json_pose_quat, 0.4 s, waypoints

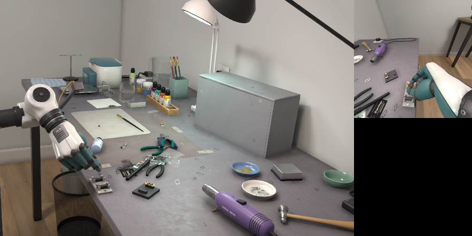R 389 -430 813, 64 -8 -77, -12 -99 0, 1, tips 17 35 125, 16 58 126, 7 44 69, -10 41 61, -22 40 55. Base. Camera 146 -1447 1313, 39 86 -33, 92 -38 8
{"arm": {"position": [0.389, -0.430, 0.813], "rotation": [0.023, 0.938, -0.058, 0.340], "gripper": 0.001, "thumb": [0.017, 0.035, 0.125], "index": [0.016, 0.058, 0.126], "middle": [0.007, 0.044, 0.069], "ring": [-0.010, 0.041, 0.061], "little": [-0.022, 0.040, 0.055]}, "base": [0.000, 0.000, 0.000]}

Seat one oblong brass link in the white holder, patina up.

{"arm": {"position": [0.363, -0.413, 0.794], "rotation": [-0.011, 0.938, 0.032, 0.345], "gripper": 0.000, "thumb": [0.017, 0.039, 0.124], "index": [0.016, 0.054, 0.124], "middle": [0.006, 0.044, 0.069], "ring": [-0.010, 0.041, 0.062], "little": [-0.021, 0.040, 0.055]}}
